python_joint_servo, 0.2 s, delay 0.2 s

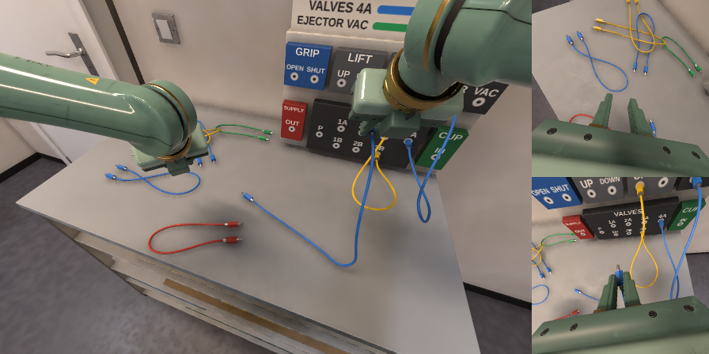R joints 111 43 -76 126 121 -131 137, 496 -177 1080, 56 -11 -82, -18 -98 0, 12. L joints 129 33 -119 121 98 -95 142, 532 182 974, 53 24 -81, 41 -91 0, 28. Torso joints 253. Base. Head 0 46. Camera 183 0 1288, 69 0 -72, 0 -100 0
right.servo_j([1.943, 0.744, -1.321, 2.207, 2.106, -2.295, 2.382])
right.gripper.move(0.012)
left.servo_j([2.254, 0.578, -2.079, 2.107, 1.705, -1.656, 2.474])
left.gripper.move(0.028)
torso.move(0.253)
base.move(0.000, 0.000, 0.000)
head.move(0.000, 0.803)

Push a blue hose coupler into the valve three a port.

right.servo_j([1.943, 0.744, -1.320, 2.207, 2.106, -2.294, 2.382])
right.gripper.move(0.000)
left.servo_j([2.135, 0.177, -2.145, 1.761, 1.883, -1.710, 2.856])
head.move(0.000, 0.801)
